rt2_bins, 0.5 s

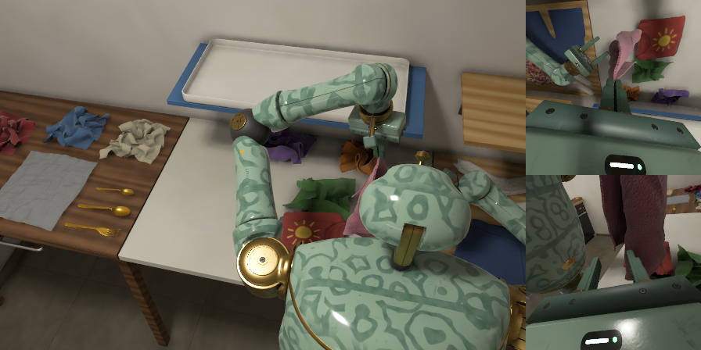R 391 -32 213, -49 84 -21, 86 50 0, 46. L 399 54 431, 11 -19 -98, 27 95 -15, 2. Base. Camera -400 95 1217, 64 19 -74, 24 -97 -4

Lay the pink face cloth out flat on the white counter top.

0 115 151 122 128 128 128 180 128 128 128 128 128 128 255 128 128 128
